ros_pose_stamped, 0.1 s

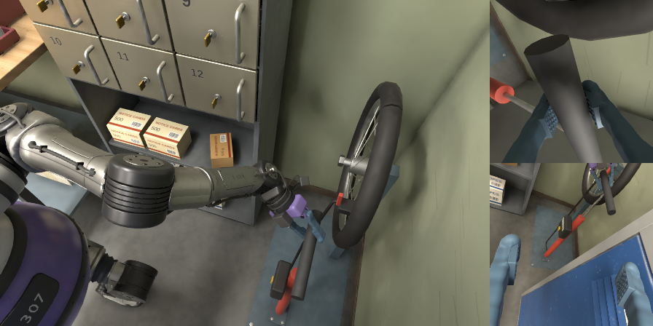R 398 -72 893, 31 79 -53, 94 -19 28, 100. L 656 357 745, 75 -19 -63, 64 0 77, 22. Camera 590 16 1492, -18 54 -82, 95 32 0
right_pose: {position: {x: 0.3982, y: -0.0723, z: 0.8934}, orientation: {x: -0.631, y: -0.605, z: -0.442, w: 0.203}}
right_gripper: {position: 0.1000}
left_pose: {position: {x: 0.6555, y: 0.3569, z: 0.7450}, orientation: {x: 0.666, y: 0.610, z: 0.236, w: 0.358}}
left_gripper: {position: 0.0219}

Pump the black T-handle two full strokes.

right_pose: {position: {x: 0.4009, y: -0.0708, z: 0.8918}, orientation: {x: -0.632, y: -0.605, z: -0.440, w: 0.203}}
left_pose: {position: {x: 0.6539, y: 0.3575, z: 0.7188}, orientation: {x: 0.670, y: 0.619, z: 0.226, w: 0.343}}
left_gripper: {position: 0.0000}
